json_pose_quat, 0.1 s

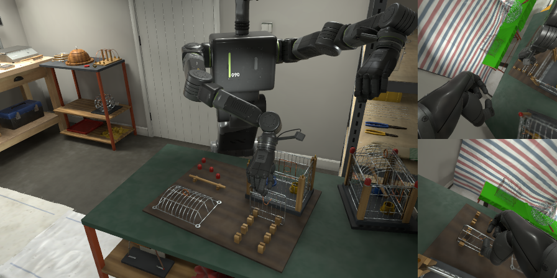R 635 -19 128, 9 11 -99, 80 -60 0, 4, tips 17 33 106, 18 61 108, 7 43 74, -10 40 66, -21 39 59. L 671 233 431, 13 8 -99, -54 84 0, 5, tips 17 -33 106, 18 -61 108, 7 -44 74, -10 -41 66, -22 -39 60. Base. Camera 1423 -239 757, -88 5 -47, 8 100 -4
{"right": {"position": [0.635, -0.019, 0.128], "rotation": [0.030, -0.892, -0.446, -0.063], "gripper": 0.004, "thumb": [0.017, 0.033, 0.106], "index": [0.018, 0.061, 0.108], "middle": [0.007, 0.043, 0.074], "ring": [-0.010, 0.040, 0.066], "little": [-0.021, 0.039, 0.059]}, "left": {"position": [0.671, 0.233, 0.431], "rotation": [0.073, -0.282, 0.957, 0.021], "gripper": 0.005, "thumb": [0.017, -0.033, 0.106], "index": [0.018, -0.061, 0.108], "middle": [0.007, -0.044, 0.074], "ring": [-0.010, -0.041, 0.066], "little": [-0.022, -0.039, 0.060]}, "base": [0.000, 0.000, 0.000]}

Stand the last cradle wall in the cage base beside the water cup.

{"right": {"gripper": 0.000, "thumb": [0.017, 0.038, 0.106], "index": [0.018, 0.056, 0.108], "middle": [0.007, 0.043, 0.073]}, "left": {"ring": [-0.010, -0.040, 0.065], "little": [-0.021, -0.039, 0.060]}}
